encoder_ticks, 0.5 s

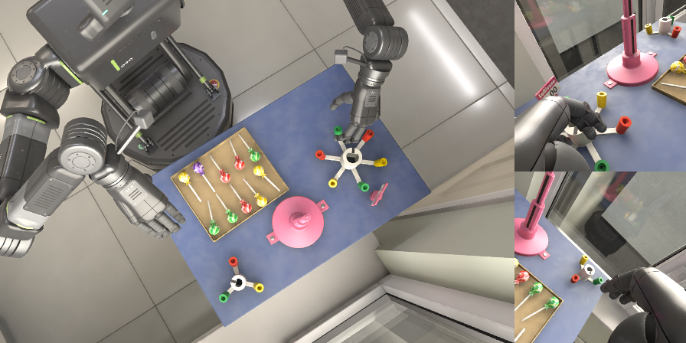R joints 118 45 -57 116 -98 111 -115, 469 -181 1030, 0 0 -100, 100 0 0, 96, tips 15 -12 123, 21 106 124, 4 106 125, -13 107 122, -28 104 102. L joints 91 58 -59 88 105 -72 4, 576 246 879, -21 -35 -91, -86 52 0, 61, tips 15 -9 124, 24 -85 125, 6 -85 125, -10 -40 66, -21 -39 60. Torso joints 127. Camera 667 -87 1899, -13 10 -99, 67 74 -1
3394,2562,1402,3368,929,3315,734,96,15,-12,123,21,106,124,4,106,125,-13,107,122,-28,104,102,3088,2707,1376,3051,3239,1227,2097,61,15,-9,124,24,-85,125,6,-85,125,-10,-40,66,-21,-39,60,127

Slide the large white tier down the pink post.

3394,2562,1403,3369,930,3316,736,96,15,-12,123,21,106,124,4,106,125,-13,107,122,-28,104,102,3153,2516,1352,2734,3250,1146,1897,61,15,-9,124,24,-84,125,6,-86,125,-10,-41,66,-21,-39,60,127
